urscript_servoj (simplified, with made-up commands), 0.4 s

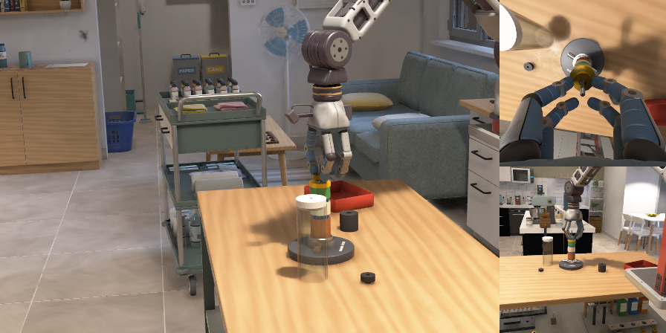R joints -28 46 84 0 50 104, 774 304 177, 0 0 -100, 25 -97 0, 23, tips 19 -19 146, 18 20 146, -18 15 144, -18 -14 145. Torso joints 536. Camera 1113 1885 572, -11 -97 -23, -99 12 -3
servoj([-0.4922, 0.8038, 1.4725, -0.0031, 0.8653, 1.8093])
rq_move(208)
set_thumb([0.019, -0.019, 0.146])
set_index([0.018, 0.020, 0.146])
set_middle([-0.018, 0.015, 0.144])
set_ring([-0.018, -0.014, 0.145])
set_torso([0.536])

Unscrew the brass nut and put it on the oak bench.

servoj([-0.4830, 0.8023, 1.4743, -0.0033, 0.8651, 1.4908])
rq_move(240)
set_thumb([0.019, -0.003, 0.140])
set_index([0.018, -0.004, 0.137])
set_middle([-0.018, -0.001, 0.137])
set_ring([-0.018, 0.002, 0.138])
